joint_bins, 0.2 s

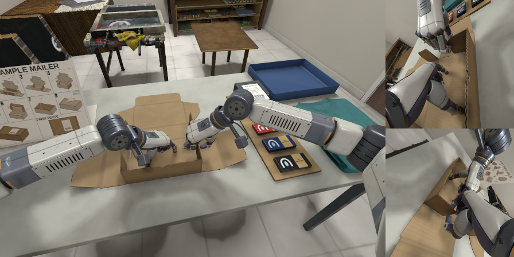R joints 60 48 -69 105 86 -57 -43, 514 -117 42, 18 0 -98, 4 100 1, 4, tips 18 33 106, 18 61 107, 6 43 73, -10 40 64, -21 39 59. L joints 67 33 -84 101 66 -50 7, 519 7 14, 1 -1 -100, -47 88 -1, 68, tips 16 12 122, 14 -99 124, 6 -44 74, -10 -40 66, -21 -39 60. Torso joints 640. Base. Head -12 46. Camera 125 -17 553, 68 -14 -72, -21 -98 0

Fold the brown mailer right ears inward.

128 128 128 128 128 128 128 12 128 128 128 128 128 128 128 129 130 128 128 128 128 128 129 128 128 128 128 128 128 128 109 128 124 128 128 131 128 128 128 128 128 128 128 128 128 128 128 128 128 128 128 128
